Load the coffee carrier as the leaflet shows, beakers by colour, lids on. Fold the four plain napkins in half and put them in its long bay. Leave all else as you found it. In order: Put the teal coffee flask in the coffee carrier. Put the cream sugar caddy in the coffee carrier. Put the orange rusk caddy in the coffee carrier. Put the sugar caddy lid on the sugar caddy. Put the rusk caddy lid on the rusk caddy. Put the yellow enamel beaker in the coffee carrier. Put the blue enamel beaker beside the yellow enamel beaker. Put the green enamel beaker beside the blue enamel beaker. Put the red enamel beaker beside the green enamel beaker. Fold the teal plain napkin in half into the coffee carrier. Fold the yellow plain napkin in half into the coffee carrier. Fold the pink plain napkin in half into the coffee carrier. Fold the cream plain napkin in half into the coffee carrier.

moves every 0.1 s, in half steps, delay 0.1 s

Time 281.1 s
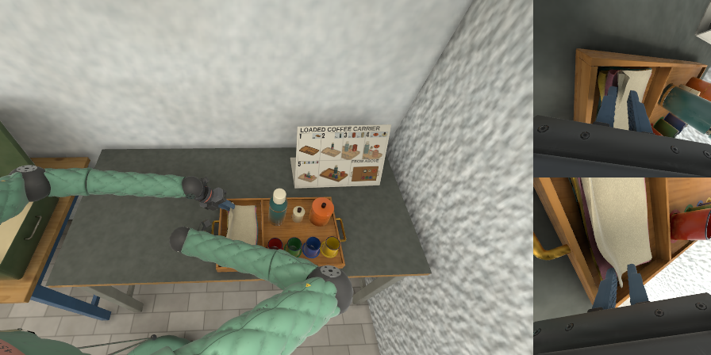C555 R470759336565576503576435502017e541675284 L468759388565576503576435503017e312684365

R488486497e494494515 L488486497
R482480498500500502500 L482480498500500502500
R476474499498500502503e495486523 L475474497500500504503
R471468497499500506500e494472533 L471466495501500506500
R468462498499500508509e495456541 L467462496499500508508
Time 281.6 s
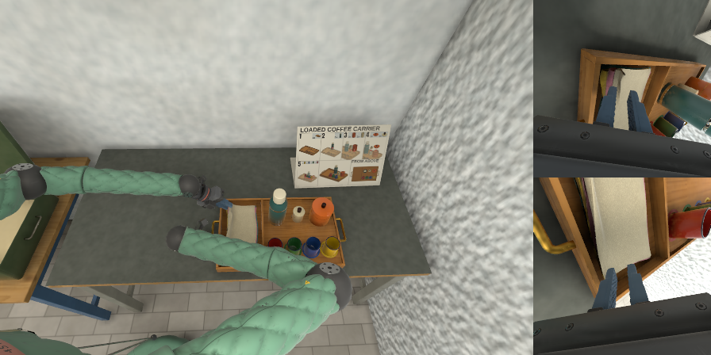C555 R466755335563577502577437503020e540672288 L464755388563578503577437502017e307681366

R466454498500500514500e500442538 L465456496499500512500
R463448496500500518508e505440530 L463448496498500520509
R463444496499500524500e515454506 L465446494499500526500
R467444496499500526506e521470488 L467442496499500528506
R473450497499500526500e522478479 L473450497499500526500
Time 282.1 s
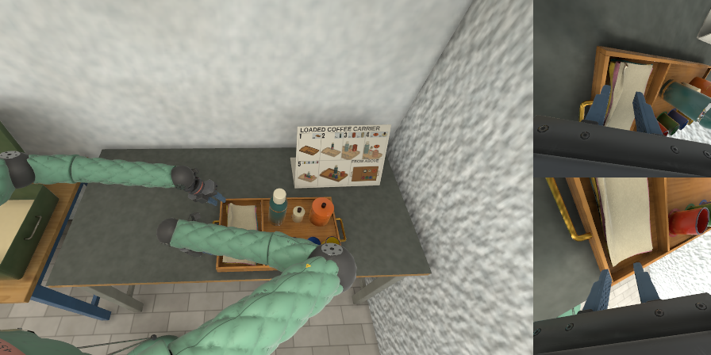C555 R457743335550586502586450503040e543659291 L456743387550587503587450503040e305668372

R479462496499500522500e518484482 L479460496499500522500
R486476498500500514500 L486476498500500514500
hold
R496496500500500502500
R498498500 L498496500
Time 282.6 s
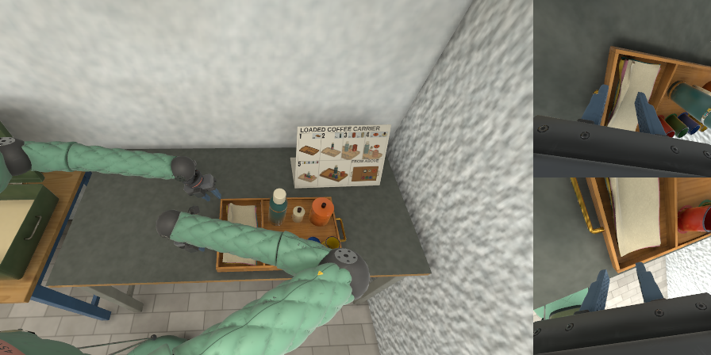C555 R454737335538592502592462504040e546657288 L452737387538593502592462503040e307662374

hold
R498498496
hold
R498498496 L500496496
hold
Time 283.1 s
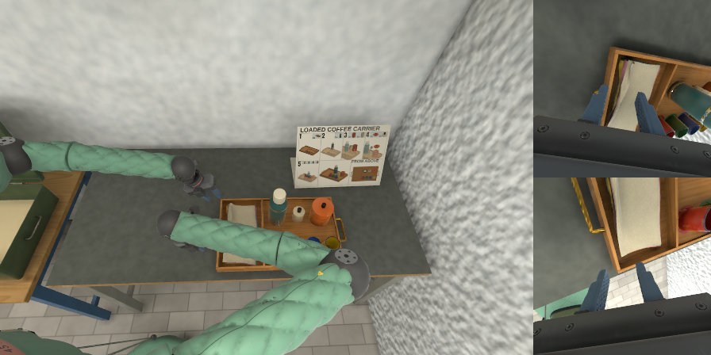C555 R454737335538593502593462503040e546657288 L452737387538592502592462503040e308661374

hold
R498498498
hold
R500498496500500500503
R503494490498500502500
R506490479498500504511
R514486464499500508500
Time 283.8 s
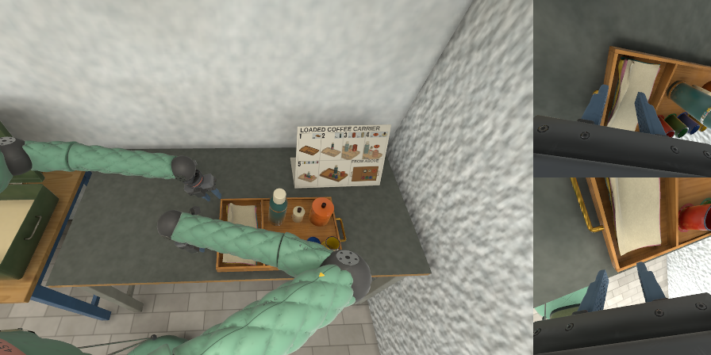C555 R455736333536593501593464504051e548656286 L453737387538592502592462503040e308662374

R518482452499500510511
R525478441499502512500
R528474432500502514510
R530474430500500516500e548466408
R531476434500500516508e543462406
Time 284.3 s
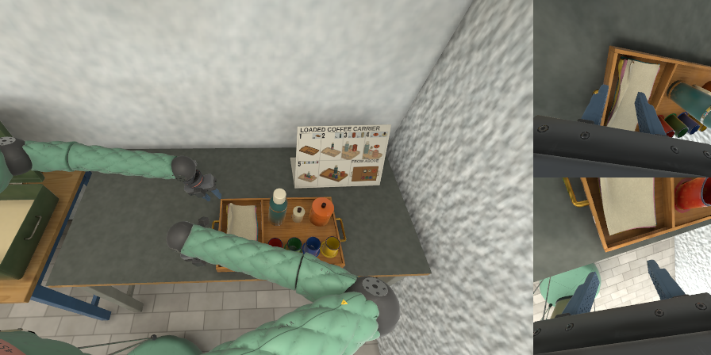C555 R462731318525597501597475503072e559651266 L453736387538592502592462503040e308661374

R537478439500502514500
R544484443499504512505
R553490450499504510500
R559492455499506508505
R566496458499506506500
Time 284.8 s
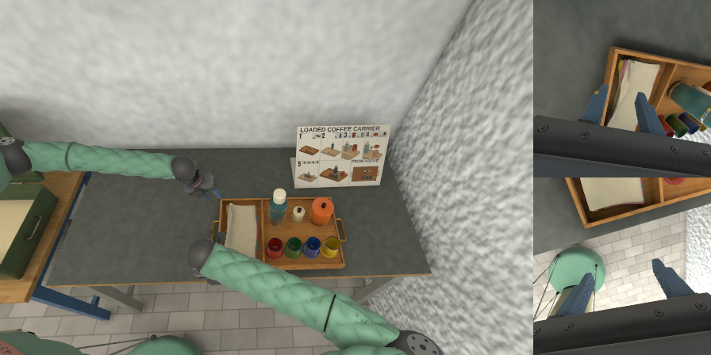C555 R475728304515599500599485500090e568641238 L453737387538592502592462503040e307661374

R566496460501506506504
R566496462501506506500
R566496462501506506504
R568498460501508506500
R568498460499508506504
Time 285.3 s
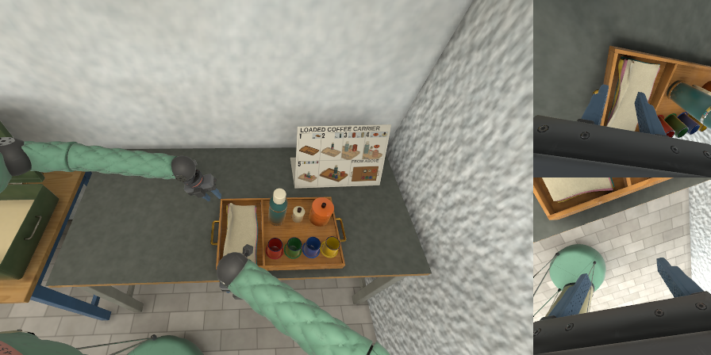C555 R492728295509600500599491495098e570630210 L453737387538592502592462503040e307661374

R568498460499506506500
R566498462501506506504
R568496462501508506500
R566496462501508506503
R557496467501506506500e487476439
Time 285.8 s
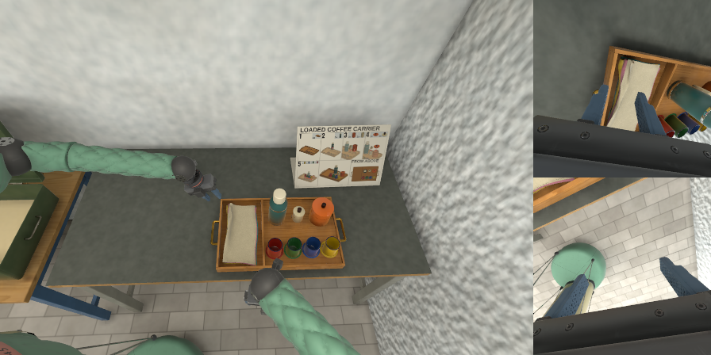C555 R510728285503600499599497488109e567619187 L453736387538592502592462503040e307662374

R547498472500504504500e488486453
R534498480500502502500
R521496488500502502500
R507498493
hold
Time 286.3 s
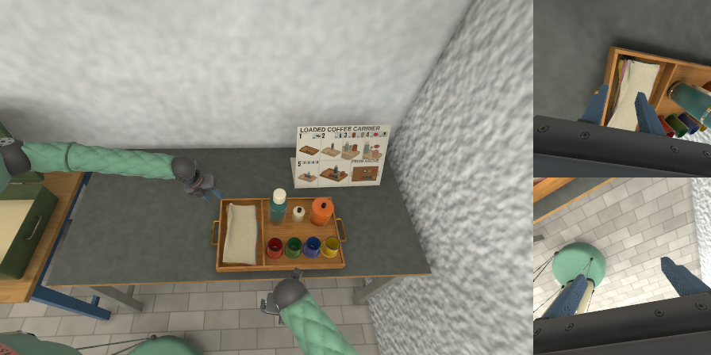C555 R518728281499600500599500486109e565615178 L452737387538592502592462503040e307662374

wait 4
R496496498
hold
hold
L492494499498500502503
L484488498498500504511
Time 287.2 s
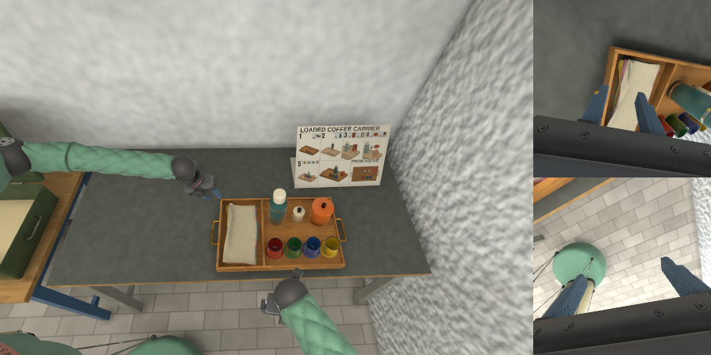C555 R518728281500600500599500486109e565616178 L452737387538593502592462503040e307661374

L470480498499500508500
L457472495499500512512e493470509
L447466494500500516500
R498496498 L441460495500502516511
L437460493498502518500
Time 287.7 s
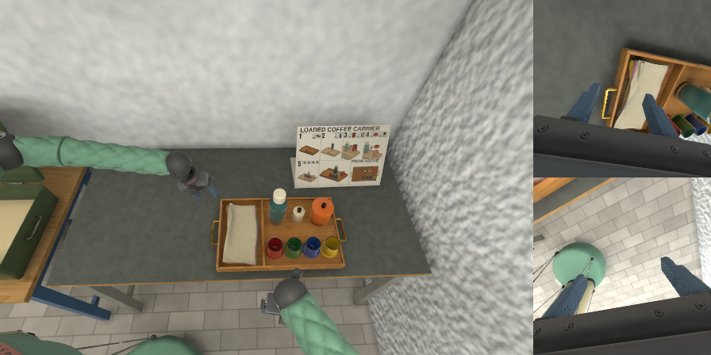C555 R518728281500600500599500486109e565616178 L443731387528596502596472504073e302654376

L437460495498500518512
L437460495498500518500e487458508
L437460495500500518512
L435456496500500518500
L439460493498500518508
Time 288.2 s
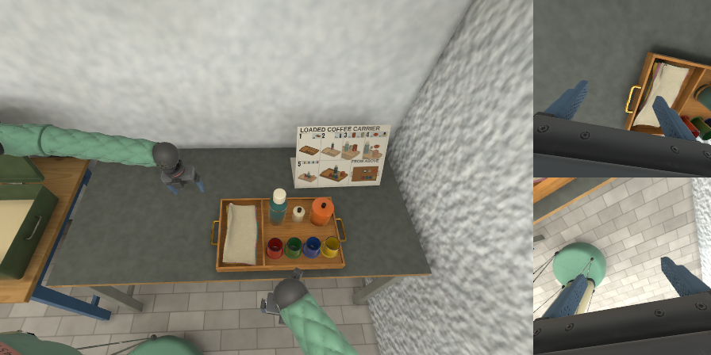C555 R518728281500600500599500486109e565616178 L427721386513599501599487503099e295643377

L443462495498500516500
L449466496498500514503
L463476496499500512500
L477486497
L488492497500500504500
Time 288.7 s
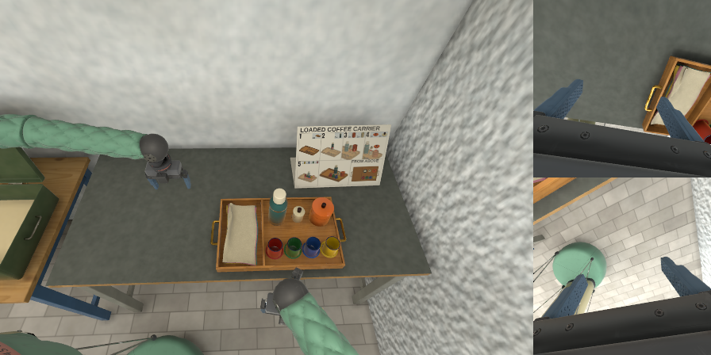C555 R518728281500600500599500486109e565616178 L416713385501600500600499503110e290637377

hold
hold
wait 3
L494498501
Le506500501
hold
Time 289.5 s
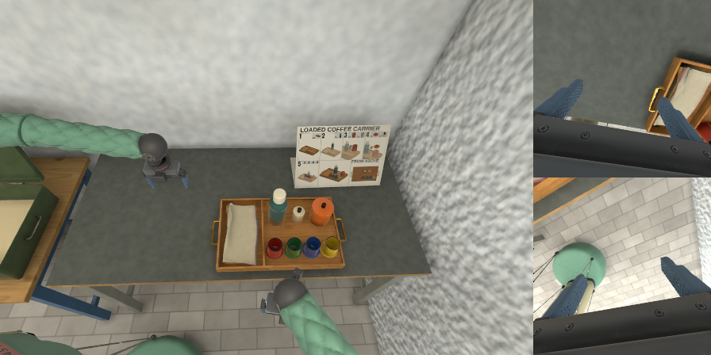C555 R518728281500600500599500486109e565616178 L414713385499600500600501503110e290636377

hold
hold
hold
hold
hold
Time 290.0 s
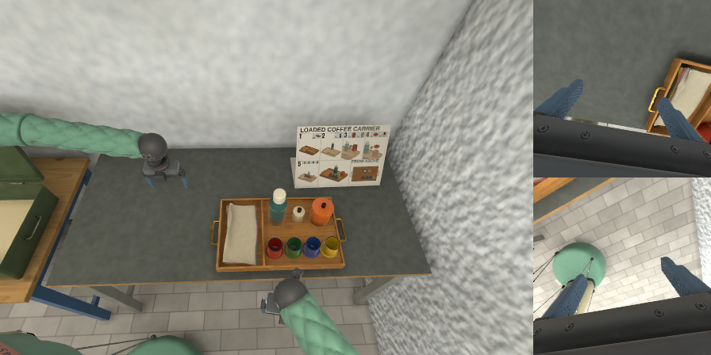C555 R518728281500600500599500486109e565616178 L414713385500600500600500503110e290636377

hold
hold
hold
hold
hold
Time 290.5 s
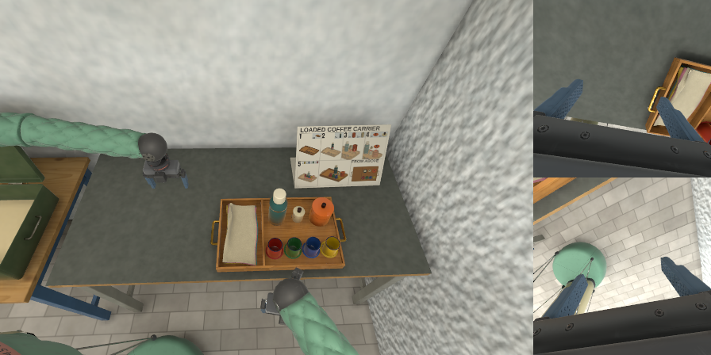C555 R518728281500600500599500486109e565616178 L414713385500600500600500503110e290636377

done
